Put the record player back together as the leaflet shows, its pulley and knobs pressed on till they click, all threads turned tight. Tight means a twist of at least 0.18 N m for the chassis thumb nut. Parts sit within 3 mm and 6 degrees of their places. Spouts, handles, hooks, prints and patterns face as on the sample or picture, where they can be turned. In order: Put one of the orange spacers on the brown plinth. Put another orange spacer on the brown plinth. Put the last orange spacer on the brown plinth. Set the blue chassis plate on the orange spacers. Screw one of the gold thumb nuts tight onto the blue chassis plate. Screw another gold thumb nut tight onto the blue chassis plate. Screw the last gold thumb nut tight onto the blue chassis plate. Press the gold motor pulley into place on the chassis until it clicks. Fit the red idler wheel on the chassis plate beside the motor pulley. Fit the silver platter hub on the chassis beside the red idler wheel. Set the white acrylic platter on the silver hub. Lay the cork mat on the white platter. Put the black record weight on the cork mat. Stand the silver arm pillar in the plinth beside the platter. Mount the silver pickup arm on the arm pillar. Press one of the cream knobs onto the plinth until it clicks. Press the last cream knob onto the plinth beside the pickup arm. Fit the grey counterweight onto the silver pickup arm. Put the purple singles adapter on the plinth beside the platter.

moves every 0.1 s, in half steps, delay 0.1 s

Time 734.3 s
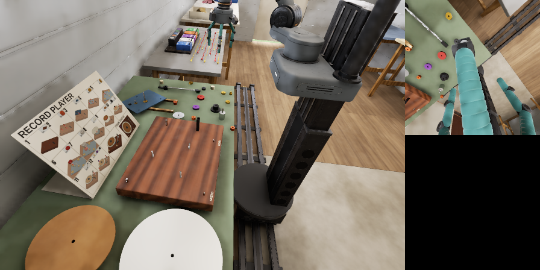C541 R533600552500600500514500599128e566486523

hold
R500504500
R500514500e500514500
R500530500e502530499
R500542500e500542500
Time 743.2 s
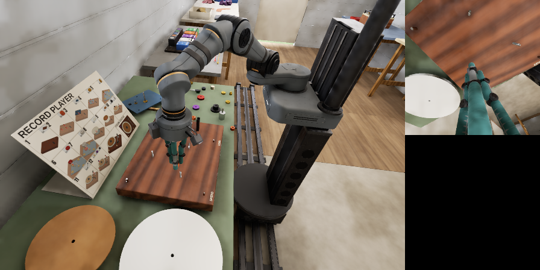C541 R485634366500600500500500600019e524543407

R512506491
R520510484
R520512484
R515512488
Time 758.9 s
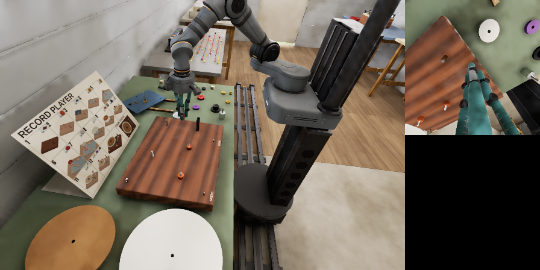C541 R484640438500600500506500600019e526533459

R451490407
R451488407
R453488407
R453490407
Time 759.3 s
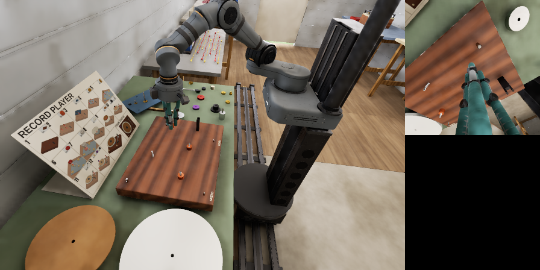C541 R473637418500600500507500600019e518540444

R452490405499502503500
R453490407
R455490412
R464492430
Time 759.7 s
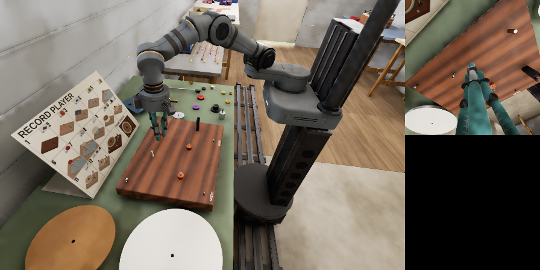C541 R464635398500600500508500600019e511550427

R474494454
R485496478
R493498492
R497500499500502500500
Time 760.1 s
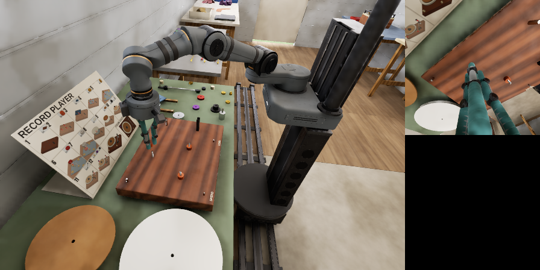C541 R459634389499600500508500600019e509554421

hold
hold
R506504493
R513508489
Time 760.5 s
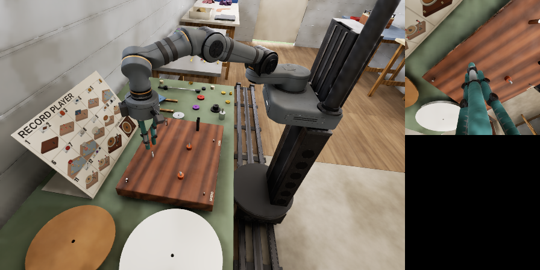C541 R459634389500600500509500600019e509555420

R513512489
R508512493
R503512497
R502514499
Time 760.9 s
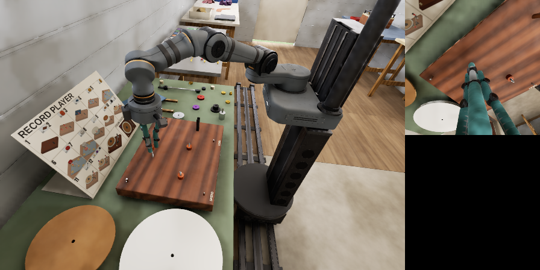C541 R461636387499600500509500600019e510555419

R500514500
R500514500
R500514500
R500512500
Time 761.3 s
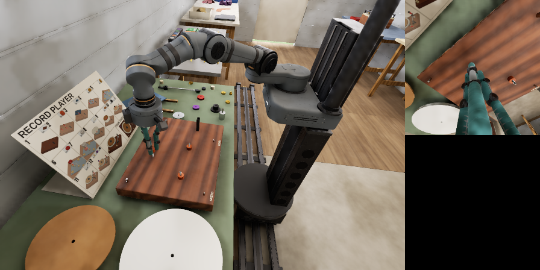C541 R461639387500600500509500600019e510556420

R500508500
hold
hold
hold
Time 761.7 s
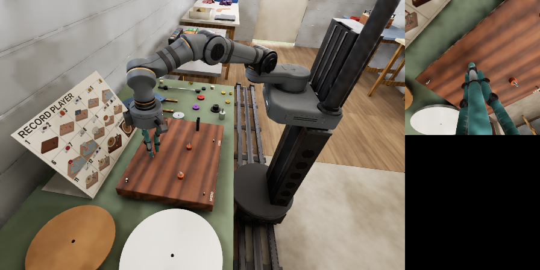C541 R461641387500600500509500600019e510557420

R500512500
R500524500e497518503
R500528500
R498524501
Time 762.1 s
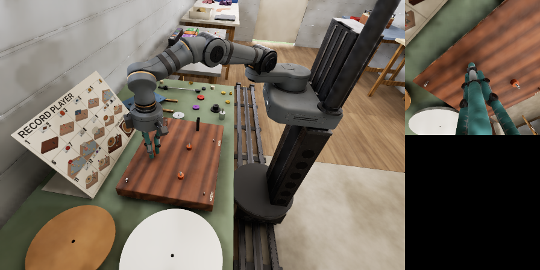C541 R461645387500600500509500600019e509559420

R499514498
hold
R500502500
hold
R500502500500500500512
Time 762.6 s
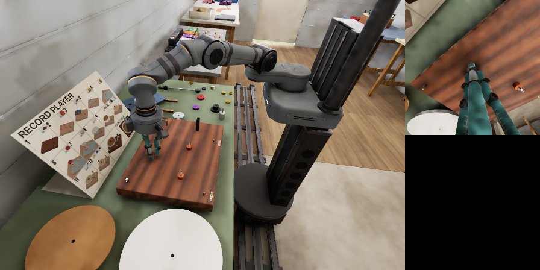C541 R461646387499600500509500600019e509560420

R500500500
hold
hold
hold
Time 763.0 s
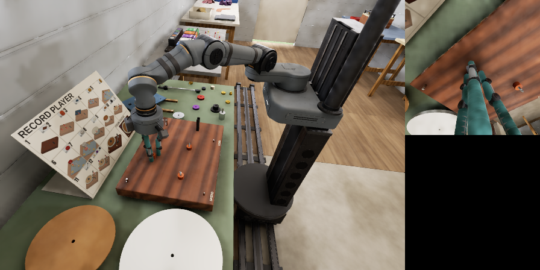C541 R461647387499600500509500600032e509560420

hold
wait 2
R500480500
R498460507
R492442531501498502500
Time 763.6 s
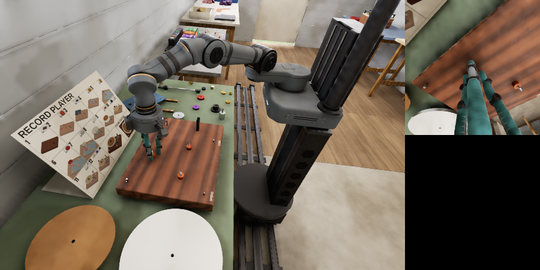C541 R461644387499600500509500600032e509559420

R485438557501498502496
R479458582501498502500
R474486597501498502500
R472502604501498502500
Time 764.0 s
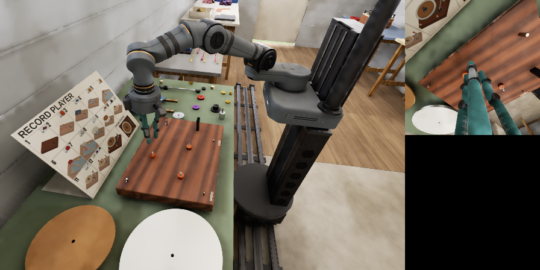C541 R457634403497600500507500600028e509550432

R472504602501498504500
R472506602501498504500
R474504601e493500569
R472506604501498502500
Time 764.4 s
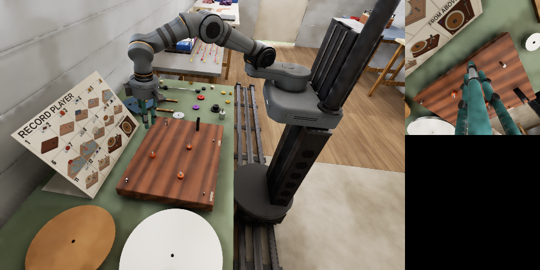C541 R451635425495600501506500600028e508548447

R472506604501498504500
R472506602501498504500
R472504602501498504500
R472504604
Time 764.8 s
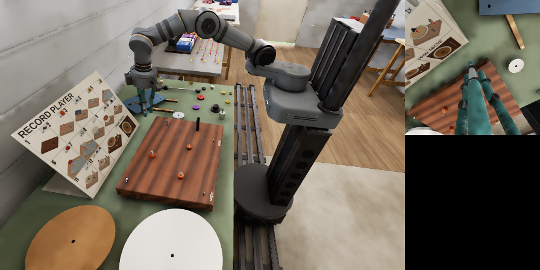C541 R445636448492600501504499600028e506548460

R472504602501498504500
R472504602
R472506604501498504500
R470506605501498504500
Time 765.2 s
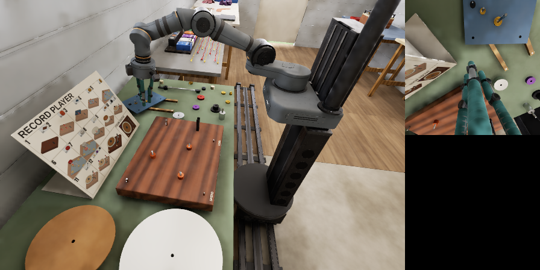C541 R439637470490600501502499600028e503551473

R472506602501498504500
R472504602
R472504598501500504500
R476504575
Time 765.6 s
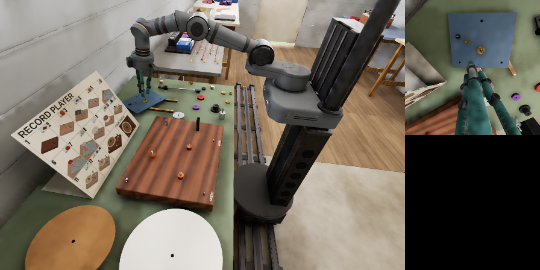C541 R433638492488599502501499600028e500560483

R483504551
R490502525503498501500
hold
hold
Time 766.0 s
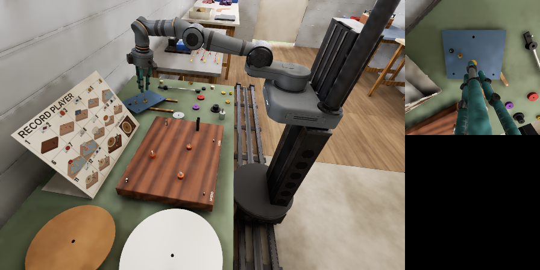C541 R431638499487599502500498600028e498568485

hold
R496518501
R494538502
R496560501
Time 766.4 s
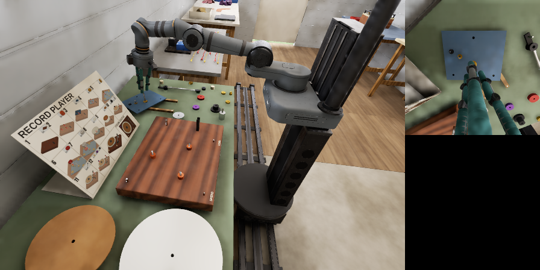C541 R430642500487599503501498600028e497571485

R496568500
R498558501
R498536501501500502472
R498516501
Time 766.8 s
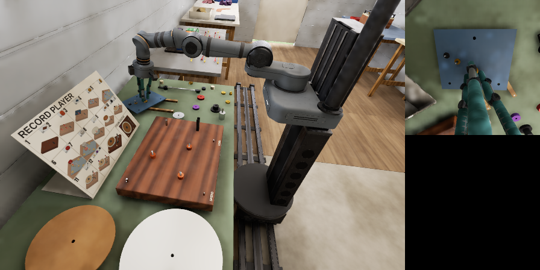C541 R430654500487599503501497600026e497576486

hold
hold
R499500498
hold
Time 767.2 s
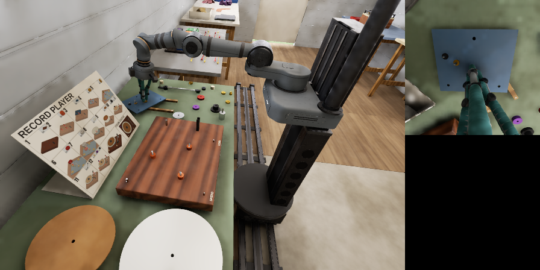C541 R430655500487599503501497600010e497576486

hold
R500478500
R502456499498500501500
R514440497499498503500e517432517
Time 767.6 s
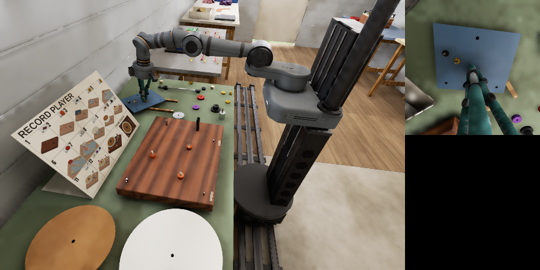C541 R430651499487599502500498600009e497573486

R530434489501494502500e532410518
R542434480500490500500e540406509
R562444465498488501500
R581458447498486501500
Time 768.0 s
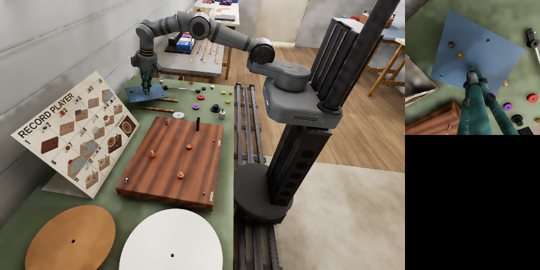C541 R438639495486599501494498600009e507552489

R590460437500486500500
R584458428499486498500
R573460415499486498500
R562464409499486498500
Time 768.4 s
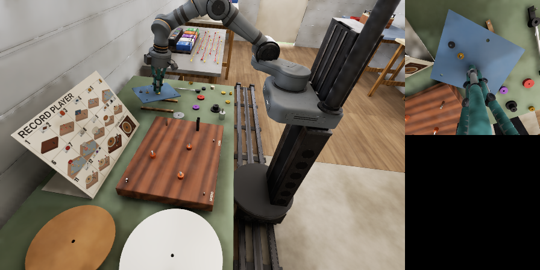C541 R456630480484599500484498599009e522535485

R551470402499484498500
R543480397500484500500
R532492390500486500500
R524498387498486501500
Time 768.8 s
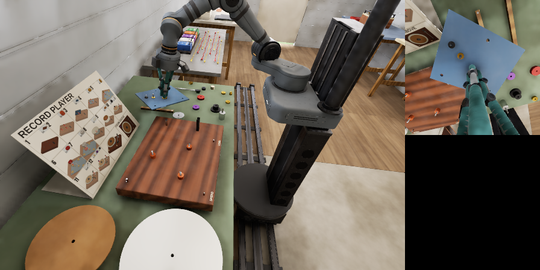C541 R465626459484599498474498596009e529529474

R518500387499486503500
R512500389501486502500
R509500386501486502500e496516437
R505500385499486503500
